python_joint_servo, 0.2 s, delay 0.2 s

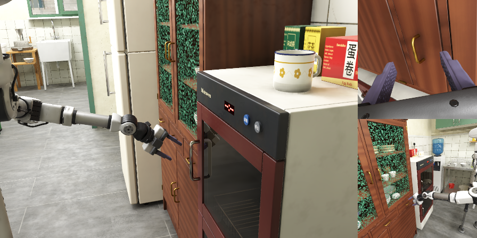R joints -48 72 106 95 124 25 74, 862 -142 96, 57 -55 -61, 43 -43 79, 65. Torso joints 629. Camera -181 -777 641, 82 48 -32, 49 -87 -3
arm.servo_j([-0.841, 1.253, 1.846, 1.649, 2.160, 0.437, 1.283])
arm.gripper.move(0.065)
torso.move(0.629)

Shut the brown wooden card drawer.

arm.servo_j([-0.903, 1.266, 1.856, 1.718, 2.164, 0.449, 1.281])
arm.gripper.move(0.091)
